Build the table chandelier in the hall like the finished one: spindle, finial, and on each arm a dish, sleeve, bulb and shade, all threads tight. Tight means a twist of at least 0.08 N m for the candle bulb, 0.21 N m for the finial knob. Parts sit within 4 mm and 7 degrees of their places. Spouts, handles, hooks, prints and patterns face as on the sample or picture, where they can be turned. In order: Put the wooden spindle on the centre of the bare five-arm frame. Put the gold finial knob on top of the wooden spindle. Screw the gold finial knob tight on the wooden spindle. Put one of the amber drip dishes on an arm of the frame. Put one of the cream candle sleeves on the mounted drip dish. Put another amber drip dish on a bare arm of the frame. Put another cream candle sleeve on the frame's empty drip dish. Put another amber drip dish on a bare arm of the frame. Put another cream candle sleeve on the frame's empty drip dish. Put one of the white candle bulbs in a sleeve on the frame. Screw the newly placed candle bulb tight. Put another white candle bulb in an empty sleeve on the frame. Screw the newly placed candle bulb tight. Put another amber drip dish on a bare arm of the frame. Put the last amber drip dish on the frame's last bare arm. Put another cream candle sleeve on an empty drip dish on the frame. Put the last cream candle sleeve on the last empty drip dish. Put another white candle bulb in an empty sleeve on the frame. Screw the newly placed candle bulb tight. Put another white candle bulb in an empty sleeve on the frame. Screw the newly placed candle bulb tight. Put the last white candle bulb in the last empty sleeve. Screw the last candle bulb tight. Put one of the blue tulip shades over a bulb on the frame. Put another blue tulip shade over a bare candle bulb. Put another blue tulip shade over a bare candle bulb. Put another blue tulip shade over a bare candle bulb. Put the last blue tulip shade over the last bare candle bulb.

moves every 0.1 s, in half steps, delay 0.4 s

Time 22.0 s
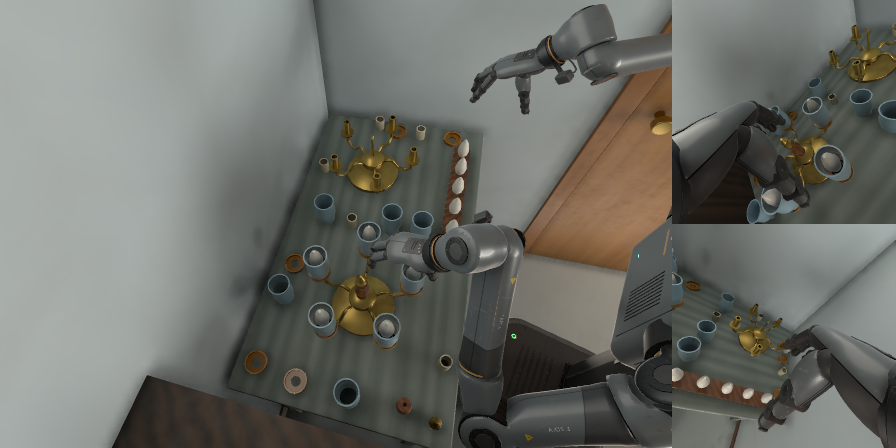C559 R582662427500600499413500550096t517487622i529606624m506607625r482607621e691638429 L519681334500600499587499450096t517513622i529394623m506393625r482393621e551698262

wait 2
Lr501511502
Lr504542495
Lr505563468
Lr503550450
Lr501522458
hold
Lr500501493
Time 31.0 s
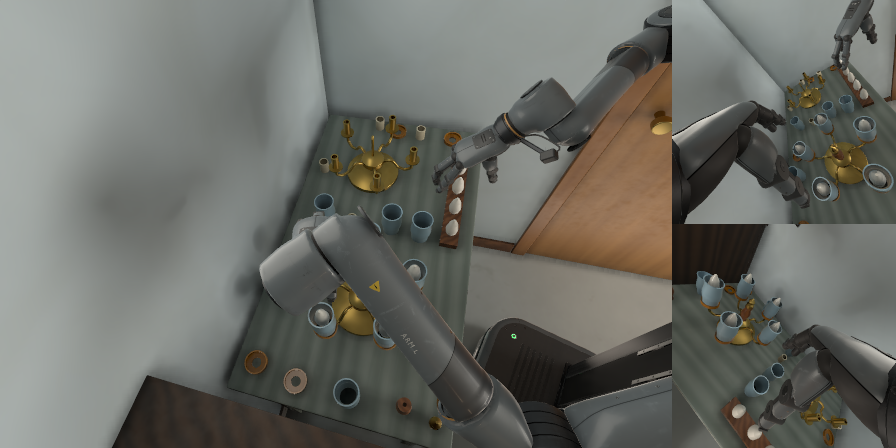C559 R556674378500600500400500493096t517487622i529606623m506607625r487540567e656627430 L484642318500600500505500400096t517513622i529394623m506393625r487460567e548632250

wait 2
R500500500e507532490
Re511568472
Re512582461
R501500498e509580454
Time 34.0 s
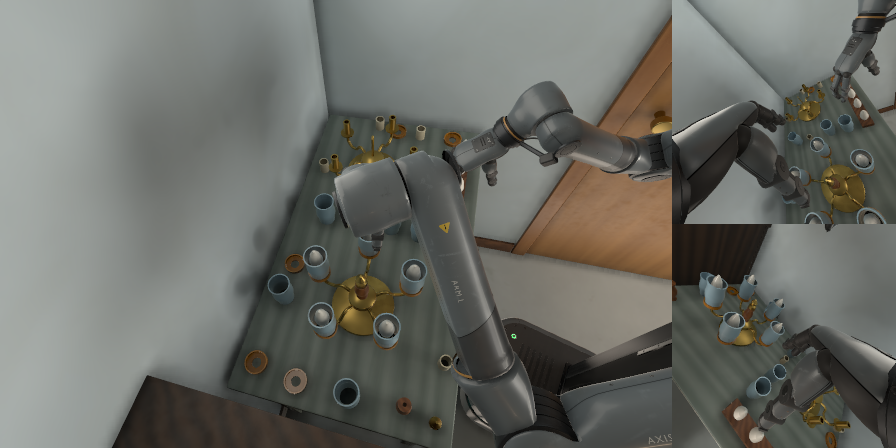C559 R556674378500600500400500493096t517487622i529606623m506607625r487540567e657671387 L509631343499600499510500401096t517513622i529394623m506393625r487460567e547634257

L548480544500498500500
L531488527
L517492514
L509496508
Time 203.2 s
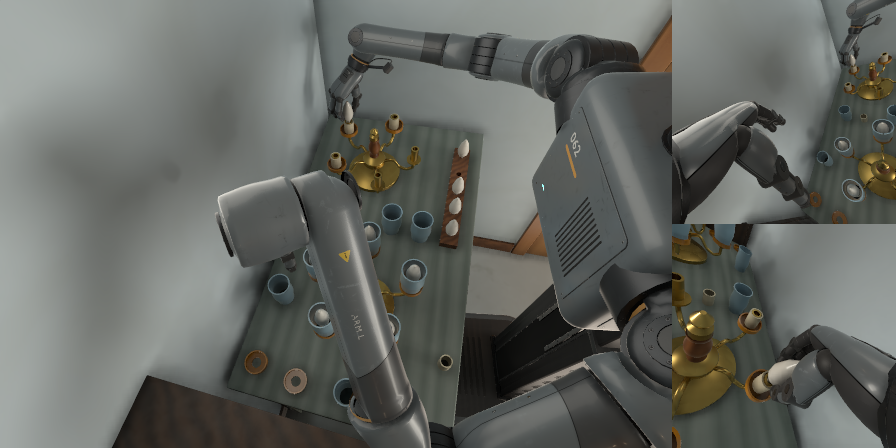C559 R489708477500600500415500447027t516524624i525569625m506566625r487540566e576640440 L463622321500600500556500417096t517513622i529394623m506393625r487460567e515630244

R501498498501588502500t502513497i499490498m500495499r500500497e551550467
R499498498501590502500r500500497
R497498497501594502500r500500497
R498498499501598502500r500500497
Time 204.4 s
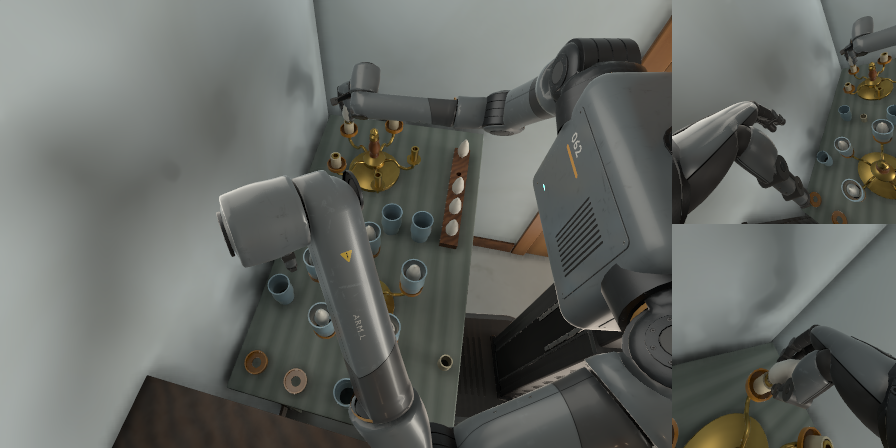C559 R491709477499600500492500600025t515525623i525569625m506565624r487541558e579664418 L463622320500600500556500417096t517513622i529394623m506393625r487460567e515630244

hold
hold
R499498502499498498500t503510498i500494499m500498499
R499498502499494498500t501503500i500498500m500499500
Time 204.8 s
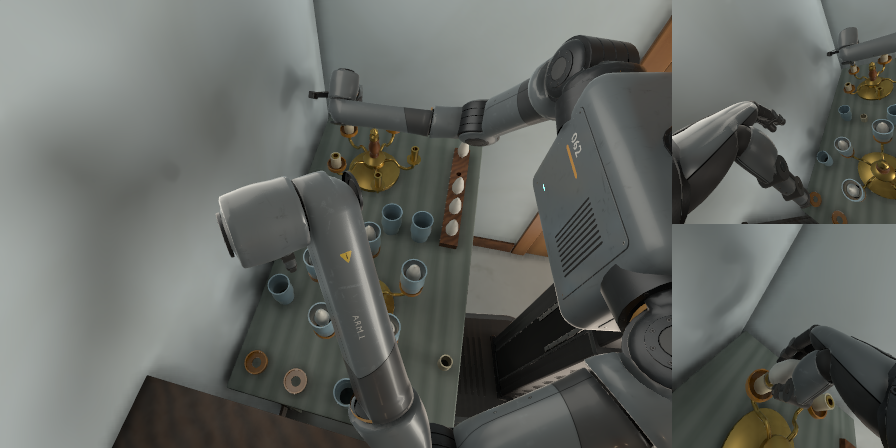C559 R491709476500600500521500598025t515525623i525569625m506565624r487542557e568663414 L463622320500600500556500417096t517513622i529394623m506393625r487460567e515630244

R498498501500490500500t500499500i500501500m500501500
R498498501500484500500t500499500i500502500m500502500
R498498501499466498500t500499500i500502500m500502500
R498500501499446498500t500499500i500503500m500502500
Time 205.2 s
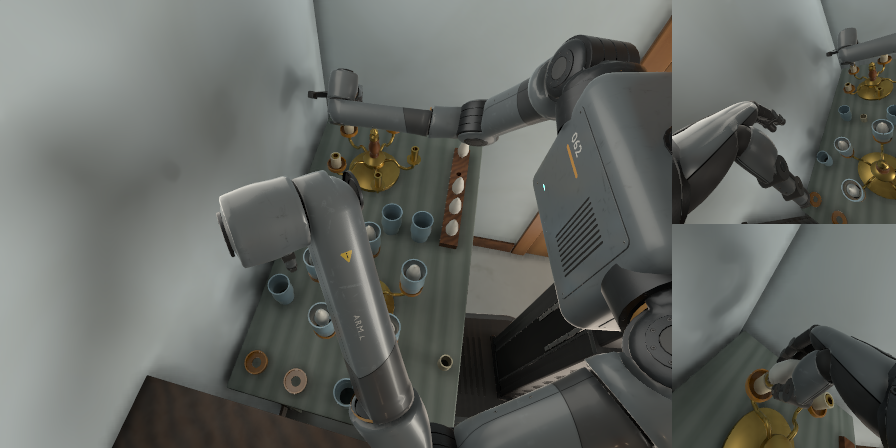C559 R491709477500600500518500598027t515524624i526569625m506566624r487542557e568664414 L463622320500600500556500417096t517513622i529394623m506393625r487460567e515630244

R501500502499426498500t501495500i501506500m500507500r500499502e571496529
R502500501499410498500t501493500m500509500r500499505
R502500501498402501500t502495500m500506501r500499505
R501500502498400501500t501498500r500499506
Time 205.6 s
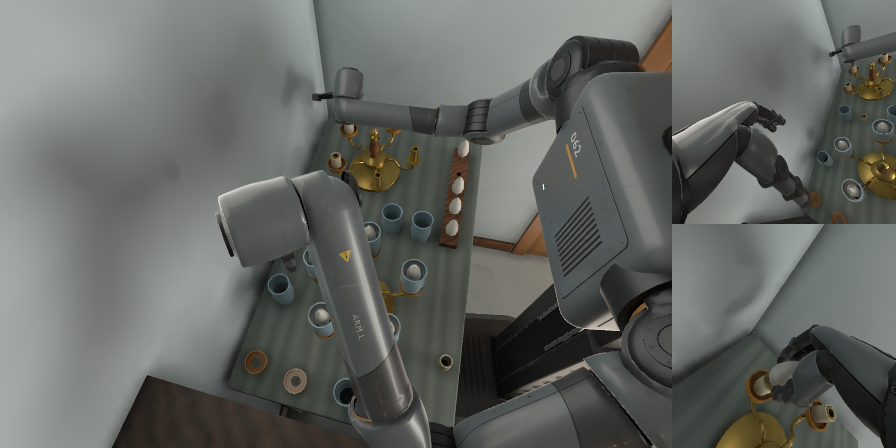C559 R490708477500600500487500599032t515522624i526572625m506569624r487542557e575664416 L463622321500600500556500417096t517513622i529394623m506393625r487460567e515630244

R501500502498400501500t501500500m500501500r500499505
R500500500498400501500
R500500500498406501500
R501500502499410498500
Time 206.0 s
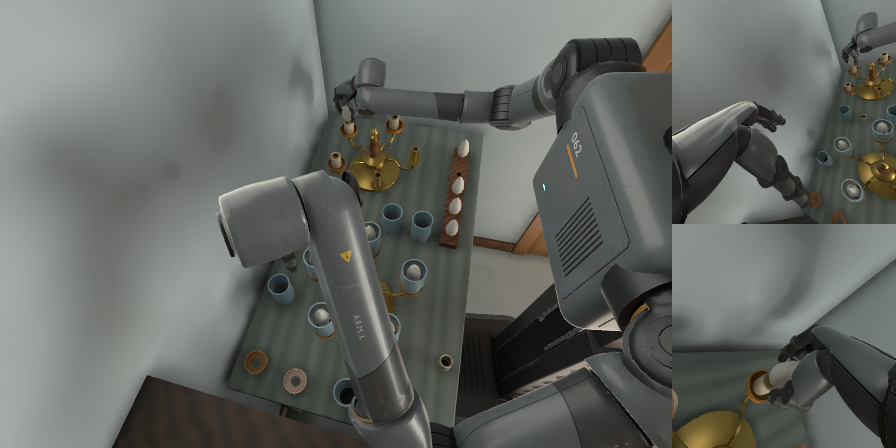C559 R490708477500600501423500564044t516516624i526577625m506576625r487540564e590660425 L464622321500600500556500417096t517513622i529394623m506393625r487460567e515630244

R499500504499408498500
R497498503498406499500
R498496499496416501500
R497494497496430501500
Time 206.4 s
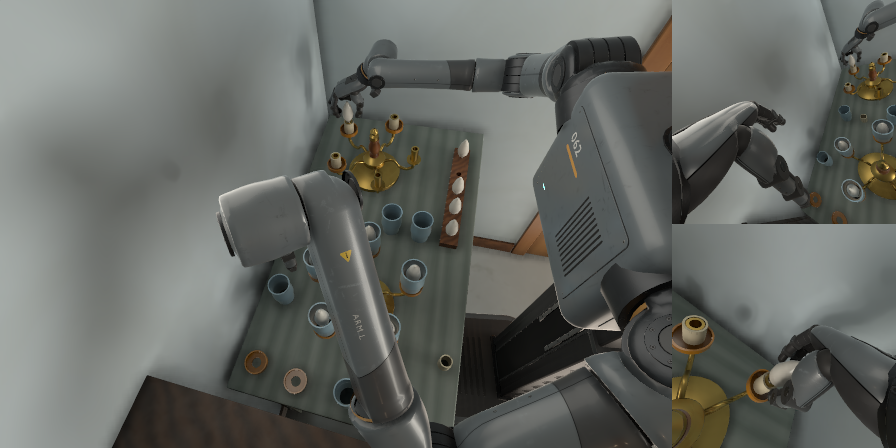C559 R490709477501600501400501499044t517516624i526577625m506577624r487540566e592646437 L463622321500600500556500417096t517513622i529394623m506393625r487460567e515630244

R499496496498456501500
R499498498498482501500
hold
R502498499
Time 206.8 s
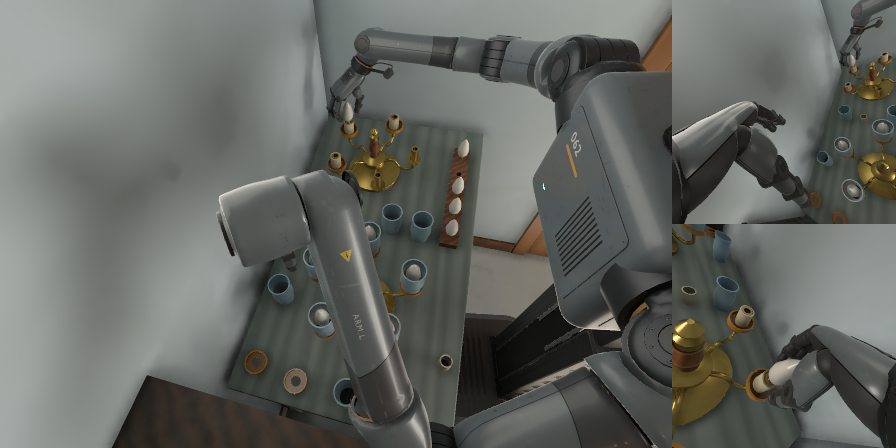C559 R489708477500600500417500444044t517516624i526577625m506577624r487540566e576640440 L463622321500600500556500417096t517513622i529394623m506393625r487460567e515630244

hold
Rt500502500i500498500m500499500
R500500500502504499500t500507500i499493500m500494500
R500500500502506499500t500512500i499488500m500488500
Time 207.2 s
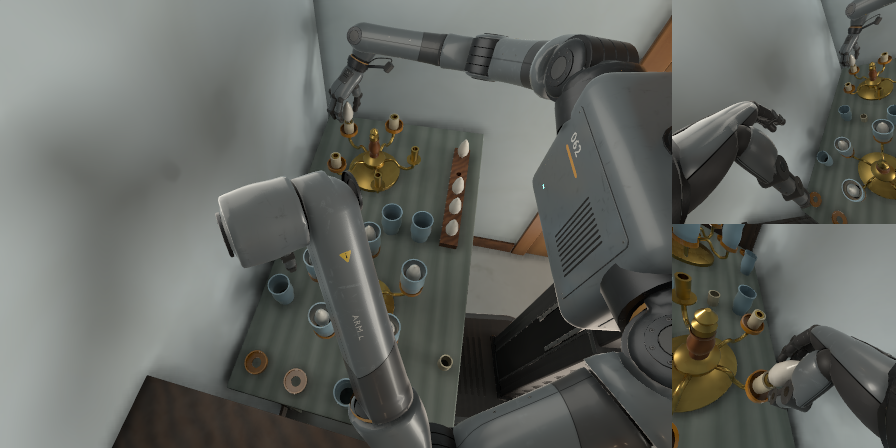C559 R490708477500600500419499441044t517516624i526577625m506577624r487540566e573640440 L463622321500600500556500417096t517513622i529394623m506393625r487460567e515630244

R501500502500508500500t500512500i499492500m500488500
R500498500500508500500t500499500m500495500
R500500500500524500500t500502499i500496499m500500499
R501500502500546500500t501508498i499493498m500498499r500500499
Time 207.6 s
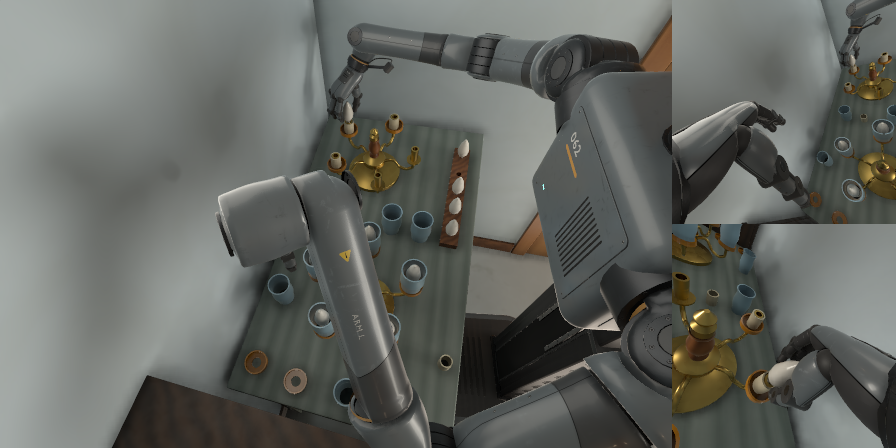C559 R490708477500600500418500443028t517524624i526569625m506568625r487540566e574640440 L463622321500600500556500417096t517513622i529394623m506393625r487460567e515630244

R502500501500566500500t502515497i499492498m500495498r500500497
R504502499500580500500t502515496i499491498e570532484
R502500499501588502500t502515496m500495498r500500497e558546469
R501500498501590502500i499490497r500500497
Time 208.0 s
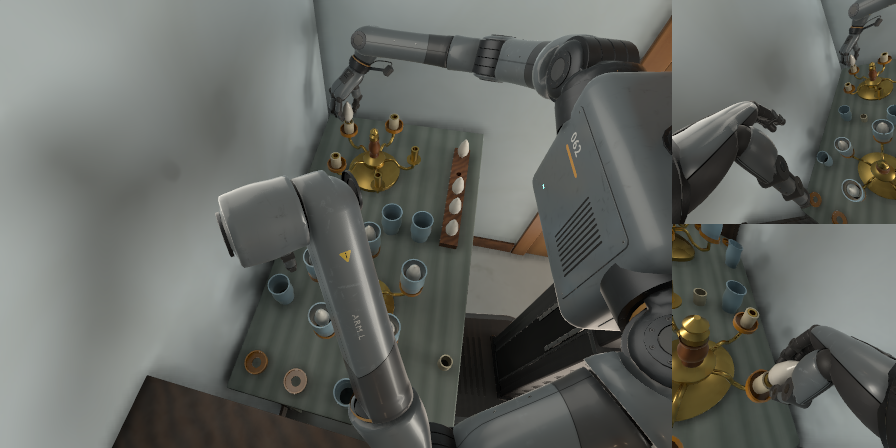C559 R490709477501600500406501466027t517524624i525568625m506566624r487540566e581641440 L463622321500600500556500417096t517513622i529394623m506393625r487460567e515630244

R499500498501592502500r500500497e517556451
R499500498501596502500r500500497
R499498498502600499500
R499498498502600499500r500501497
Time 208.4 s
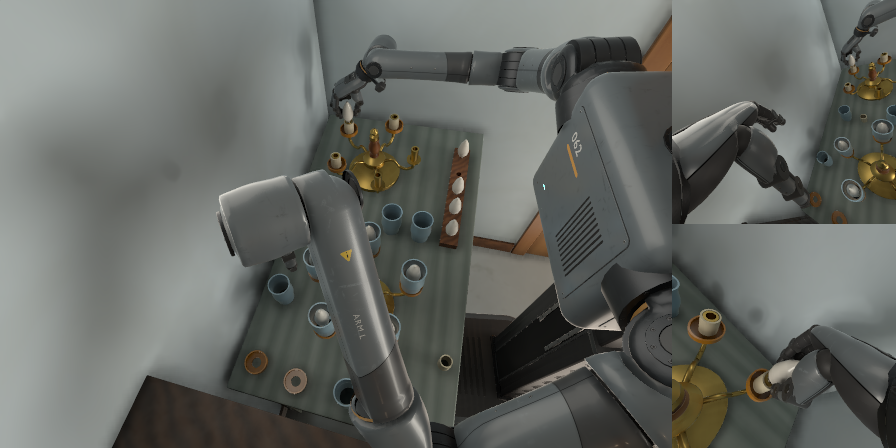C559 R490709477501600500403501523025t517525623i525568625m506565624r487540562e593649435 L463622321500600500556500417096t517513622i529394623m506393625r487460567e515630244

R499500498502602499500
R499498498500602500500
R499498498500594500500i499491498r500501499
R499498498501578498500
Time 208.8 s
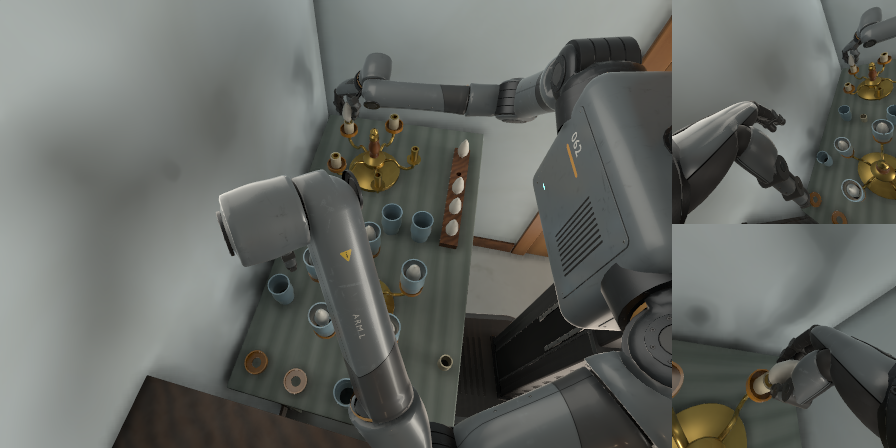C559 R490709477500600500443500582025t516525623i525568625m506565624r487540559e588662422 L463622321500600500556500417096t517513622i529394623m506393625r487460567e515630244

R499498498501556498500
R499498498499530498500
Re489494505
hold
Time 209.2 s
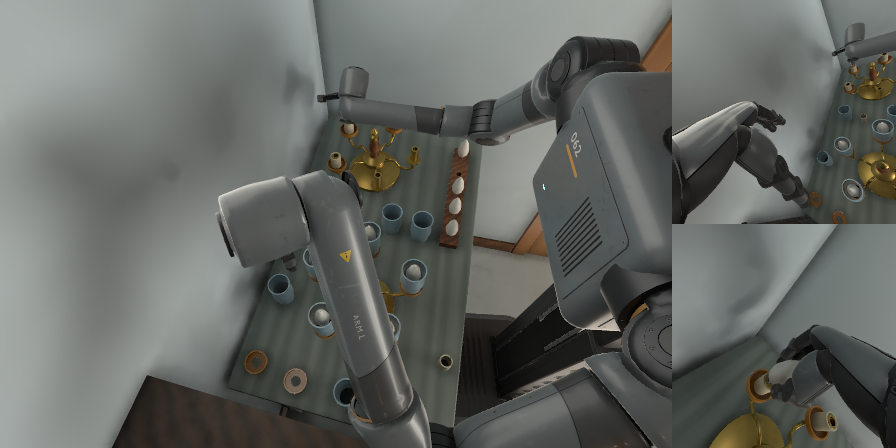C559 R491709477500600500513500599025t516524623i525567625m506565624r487542557e571664414 L463622321500600500556500417096t517513622i529394623m506393625r487460567e515630244

hold
R498498501500496500500t502509498i500495499m500497499r500501500
R498498501500494500500t500502500i500499500m500499500r500501500
R500498500500490500500t500499500i500501500m500501500r500499500
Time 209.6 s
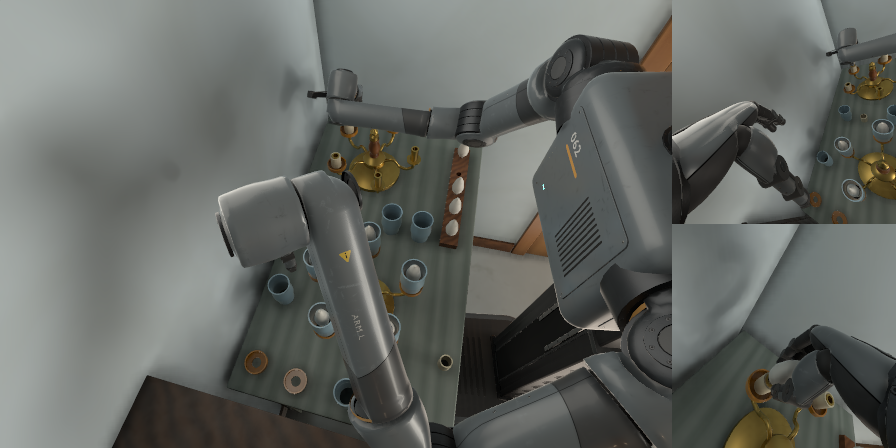C559 R491709477500600500521500598025t516524623i525568625m506565624r487542557e567663413 L463622321500600500556500417096t517513622i529394623m506393625r487460567e515630244

R500498500500484500500t500499500i500501500m500502500r500499500
R500498500500466500500t500499500i500502500m500502500
R500500500500446500500t500498500i500503500m500503500
R500500500499426498500t500493500i501508500m500509500r500499503
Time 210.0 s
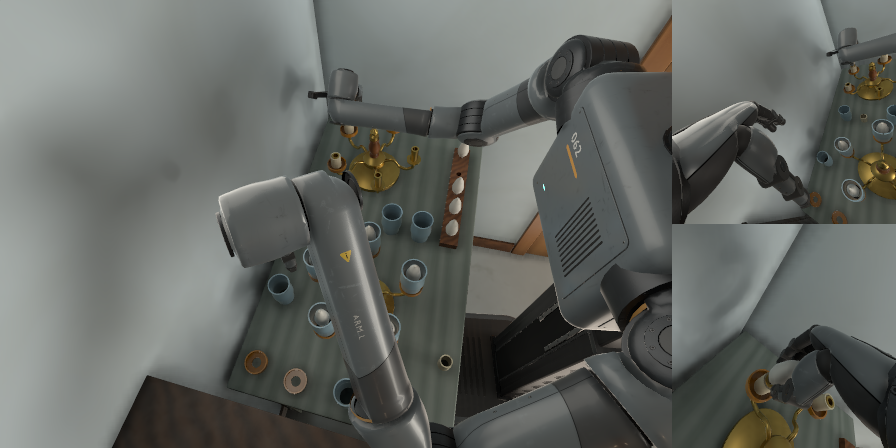C559 R491709477500600500517500599028t516523624i525569625m506565624r486542557e568664414 L463622321500600500556500417096t517513622i529394623m506393625r487460567e515630244

R502500501499410498500t501493500r500499505
R502502501498402501500t501497500i500504499r500499505e578476546
R501502502498400501500r500499506
R498500501498400501500r500500505
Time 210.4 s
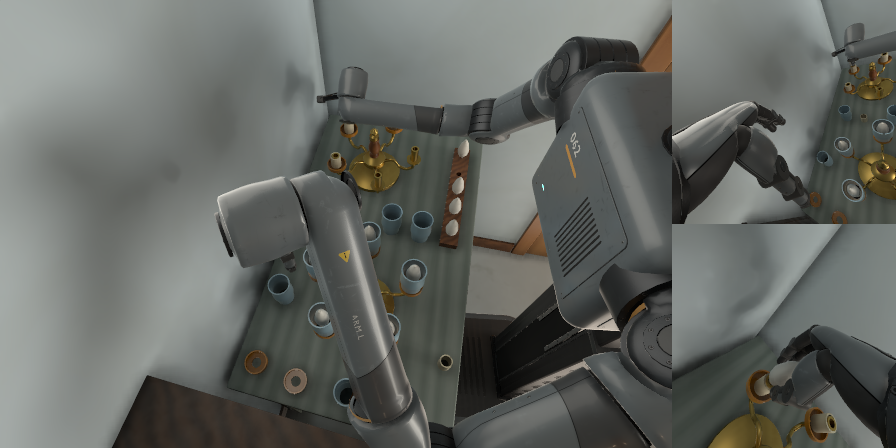C559 R490709477501600500478500598036t516520624i526573625m506570624r487541557e579664417 L463622320500600500556500417096t517513622i529394623m506393625r487460567e515630244

R498498501498402501500t500501500
R500498500498404501500
R501500502498404501500r500500501
R501500502498406499500
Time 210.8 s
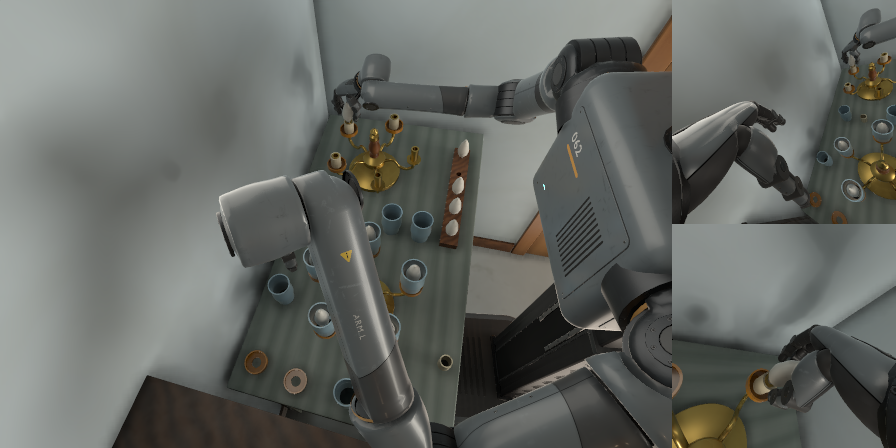C559 R490709477501600500413501549044t517516624i526577624m506576624r487540565e592657428 L463622321500600500556500417096t517513622i529394623m506393625r487460567e515630244

R499498502498408501500
R496496499498416501500
R497496497498432501500
R499496498498458501500
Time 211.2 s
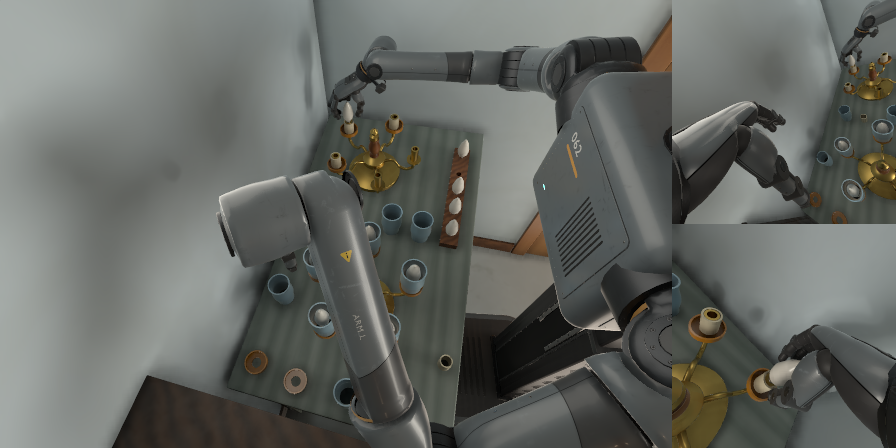C559 R490709477501600501401501488043t517517624i526577624m506576624r487540567e589644439 L463622321500600500556500417096t517513622i529394623m506393625r487460567e515630244

hold
R502498499
R502498499
Rt500502500i500499500m500499500
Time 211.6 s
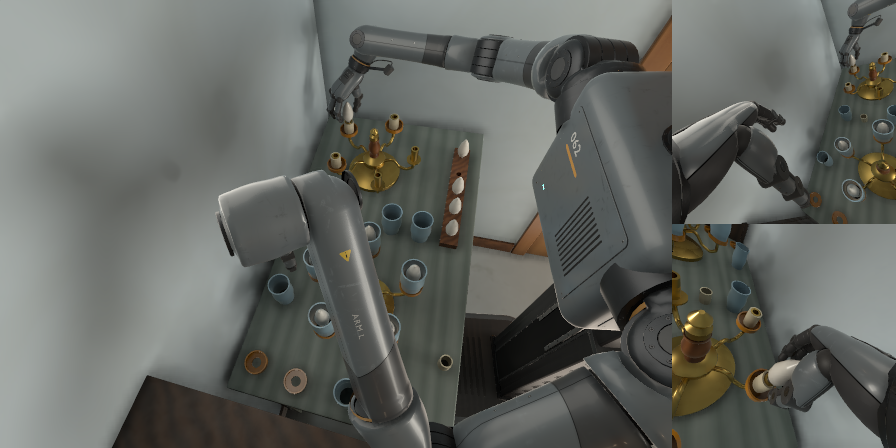C559 R489709477500600500419500441043t517517624i526577624m506576624r487540567e574640440 L463622321500600500556500417096t517513622i529394623m506393625r487460567e515630244

R500500500500502500500t500507500i499493500m500493500
R500500500500506500500t500512500i499489500m500489500
R500500500500508500500t500511500i499489500m500489500
R500500500500510500500t500501500i500501500m500501500
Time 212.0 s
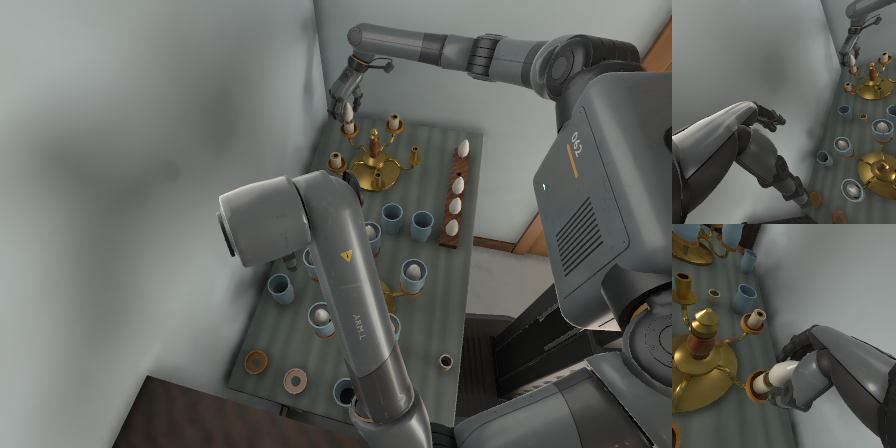C559 R490709477500600500419500441041t517518624i526576624m506575624r487540567e573640439 L463622321500600500556500417096t517513622i529394623m506393625r487460567e515630244

R500500500500526500500t501505498i500500499m500502499r500500498
R501500502500548500500t502508498i500499499m500500499r500500497
R502502499500570500500t502508498i500497499m500498499r500500497
R501500498500586500500t501508498i500496499m500498499r500500497e570540477
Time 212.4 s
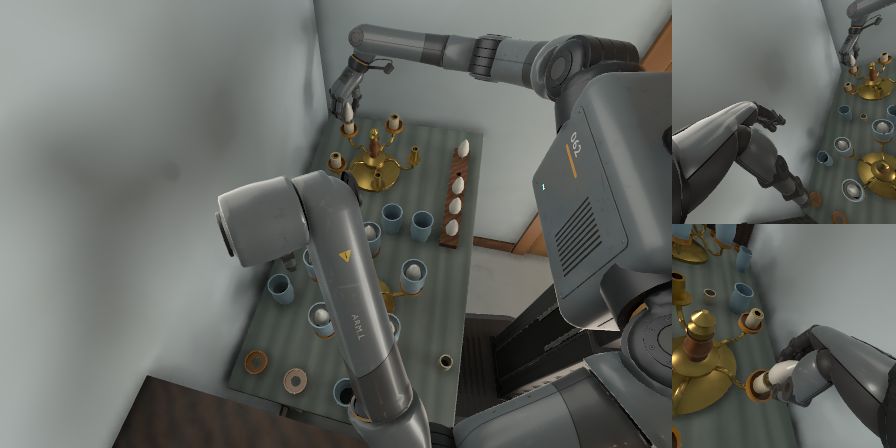C559 R490709477500600500416500446028t516524624i526569625m506567625r487540567e575640440 L463622321500600500556500417096t517513622i529394623m506393625r487460567e515630244

R501500498501592502500t501509498i500495499m500498499r500500497e553554462
R499500498501594502500t501509498i500494499r500500497
R497498497501596502500t502512498i499492499m500495499r500500497
R498500499502598501500r500500497
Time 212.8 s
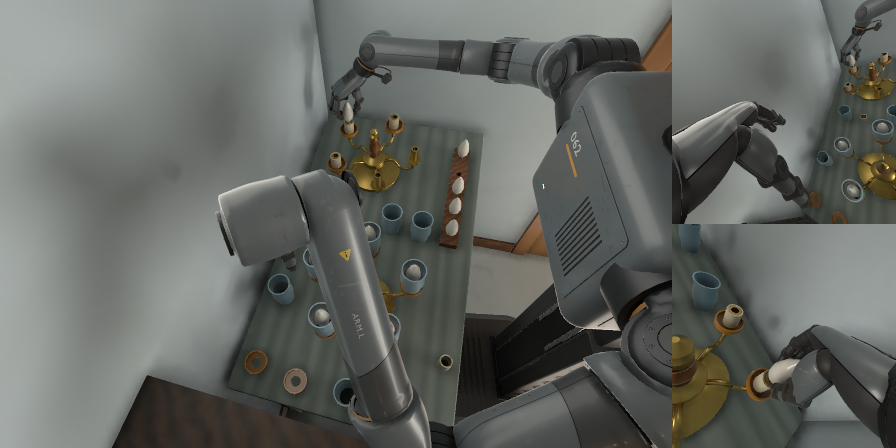C559 R490709477501600500400501492027t517526623i526571624m506567624r487540563e589646438 L463622321500600500556500417096t517513622i529394623m506393625r487460567e515630244

R498500499502602501500t502513497i499492499m500495499
R498500499502602499500m500496499r500501498
R498500499502600499500
R498500499502600499500t503514497r500501499
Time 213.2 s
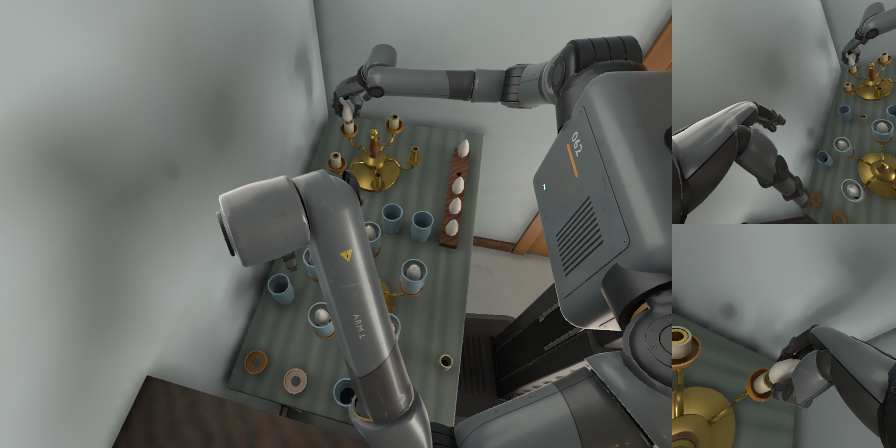C559 R491709477500600499426500567026t516525623i526569624m506566623r487540559e593657428 L463622321500600500556500417096t517513622i529394623m506393625r487460567e515630244

R498500499502590499500
R498500501501574498500r500501499
R498498501499548498500
R498498501499522498500
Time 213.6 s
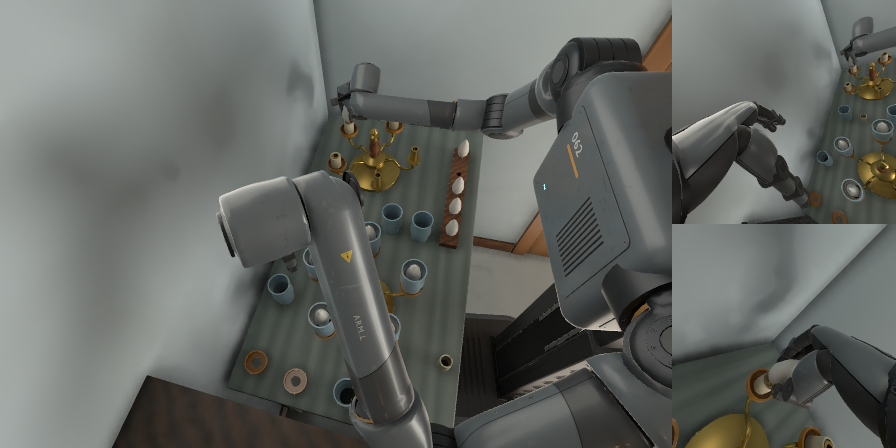C559 R491709477499600500492500600026t515525623i525569625m506565624r487542557e578665416 L463622320500600500556500417096t517513622i529394623m506393625r487460567e515630244

hold
hold
Rt504514497m500497499
R496498501499496498500t502507498i500497499m500499499
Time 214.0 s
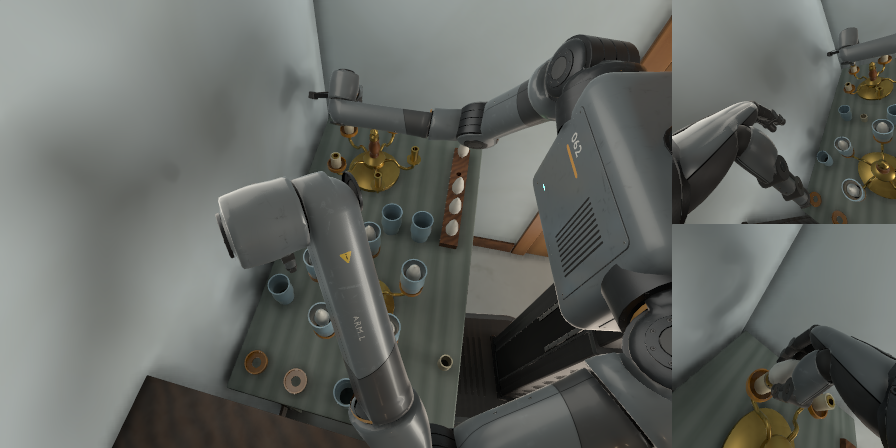C559 R491709476500600500521500598026t515525623i525569625m506565624r486542556e567664412 L463622320500600500556500417096t517513622i529394623m506393625r487460567e515630244

R494498502499494498500t499500500i500501500m500501500
R494500502500490500500t500499500
R496500501500484500500t500499500i500502500m500502500
R500500500499466498500t501499500i500503500m500502500
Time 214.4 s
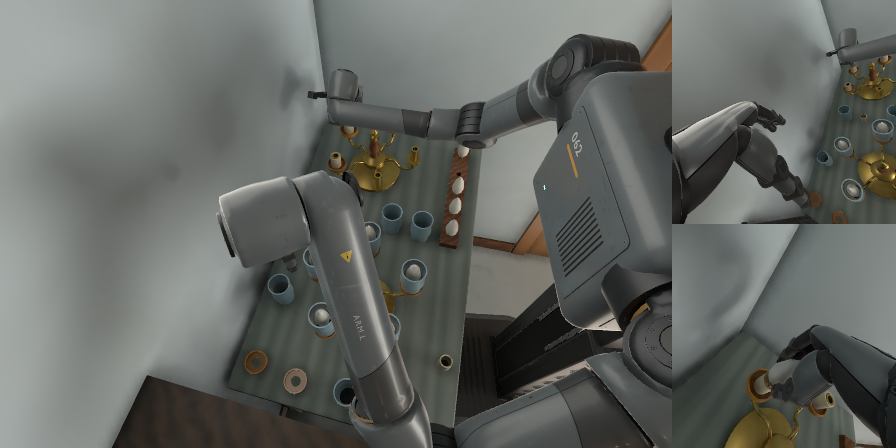C559 R490709477500600500520500598027t515524623i526569625m506566624r486542556e567664412 L463622320500600500556500417096t517513622i529394623m506393625r487460567e515630244

R500500500499446498500t501498500i500504500m500503500
R502502499499424498500t502494500i501506500m500508500r500499504e573502529
R502500499498410499500t501495500r500499505
R502500499498402501500t501497500r500499505 L502498501
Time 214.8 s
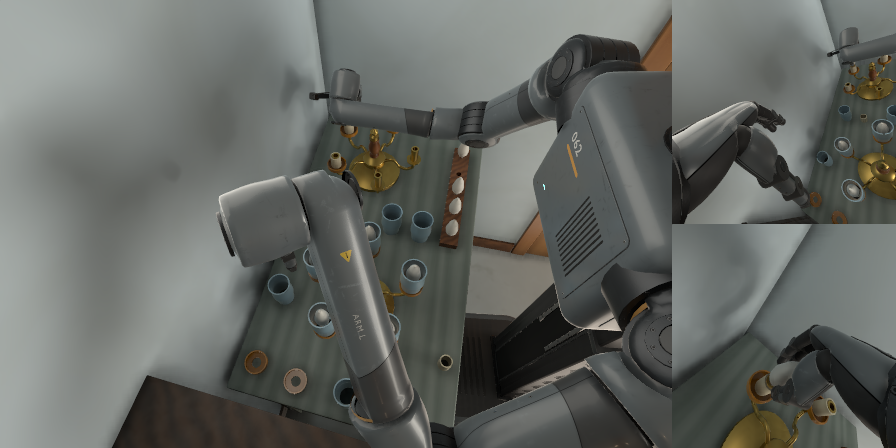C559 R490709477500600500500500600032t515522624i526572625m506569624r486542556e571664413 L463622321500600500556500417096t517513622i529394623m506393625r487460567e515630244

R500500500498400501500m500502501r500499506
R500500500500400500500r500499505
R500500500500402500500
R502500499498404501500
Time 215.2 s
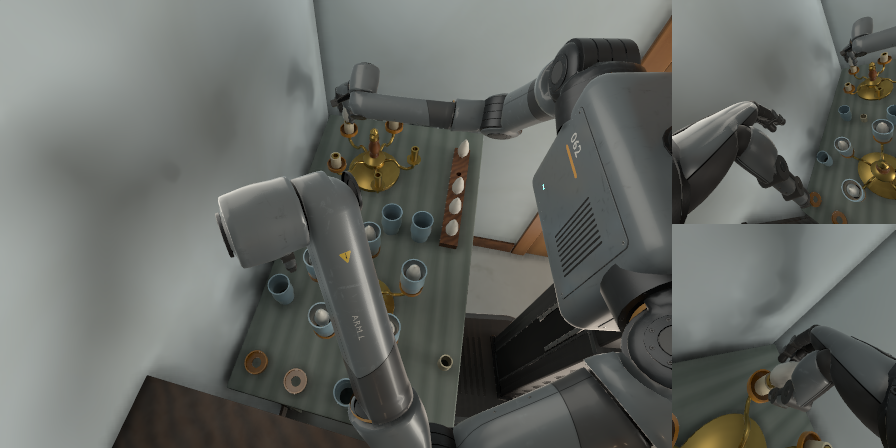C559 R490709477500600500437500577043t516517624i526577625m506576624r487541562e586663421 L463621321500600500556500417096t517513622i529394623m506393625r487460567e515630244

R502500501498406499500r500500501
R501498504498406499500
R499498502498406499500
R498496499498416501500
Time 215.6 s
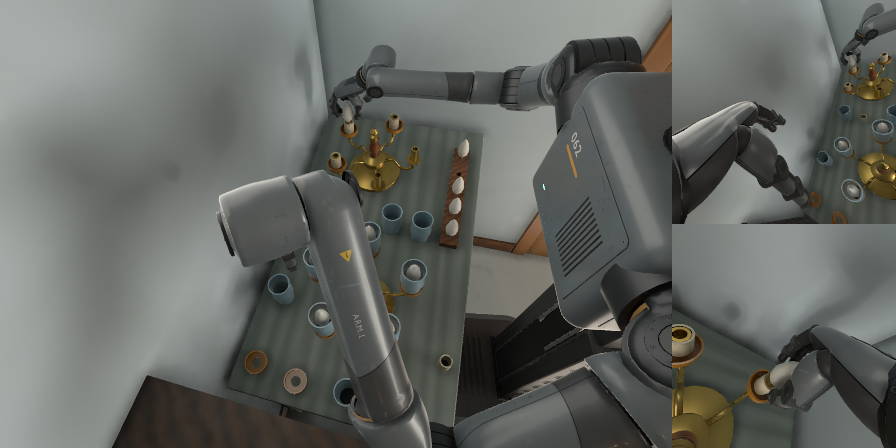C559 R490709476501600501403500524044t517517624i526577625m506577625r487540566e593651433 L463622321500600500556500417096t517513622i529394623m506393625r487460567e515630244

R498496499496432501500
R499496498498458501500
hold
hold
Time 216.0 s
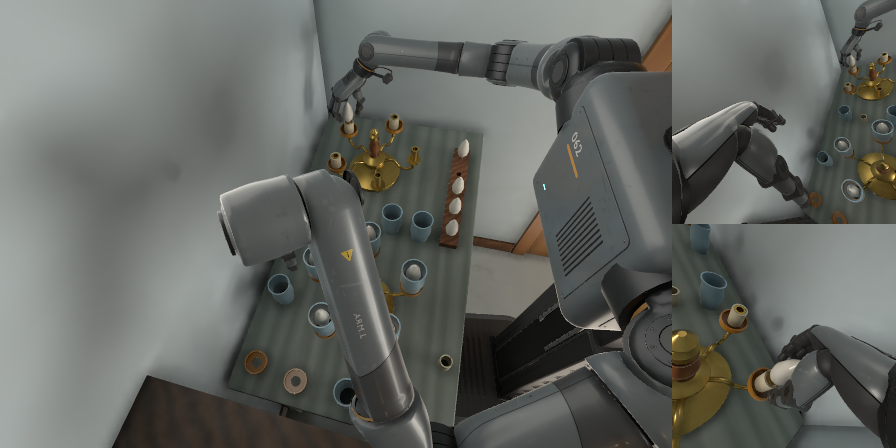C559 R490709477500600501412501452044t517517624i526577625m506577625r487540567e581642439 L463622321500600500556500417096t517513622i529394623m506393625r487460567e515630244

hold
hold
hold
R500502500500502500500t500505500i500495500m500495500
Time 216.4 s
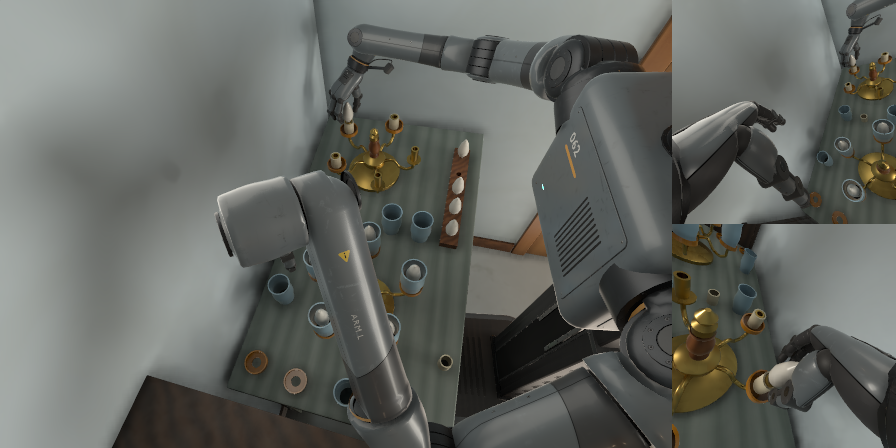C559 R490709477500600500419500441044t517517624i526577625m506577625r487540567e574641439 L463622321500600500556500417096t517513622i529394623m506393625r487460567e515630244

R500500500500506500500t500510500i499490500m500489500
R500500500500508500500t500512500i499488500m500488500
R500498500500512500500t500502500i500499500m500499500
R502500499500530500500t501505499i500499499m500500499r500500499
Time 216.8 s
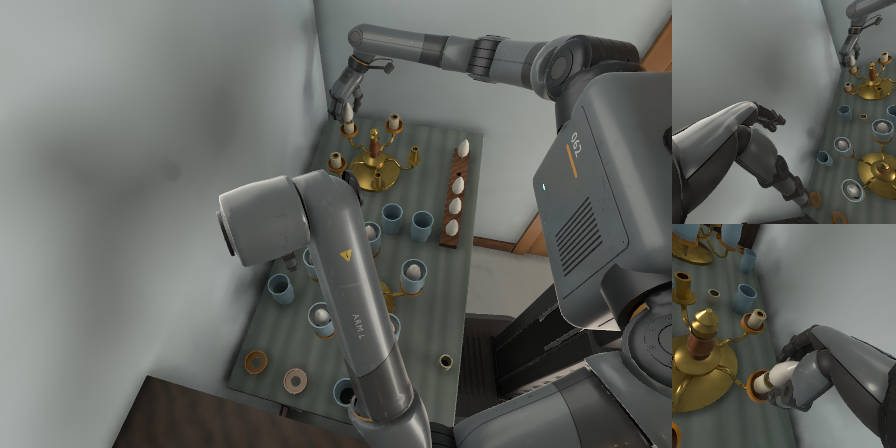C559 R490709477500600500418500442038t517519624i526574625m506574625r487540567e574641439 L463622321500600500556500417096t517513622i529394623m506393625r487460567e515630244

R502502499500552500500t502510497i500496498m500497497r500500497
R501502498500572500500t502512497i500494499m500495498e571524492
R499500498500586500500r500500497e563544471
R499498498501594502500t502512498i499493499m500495499r500500497
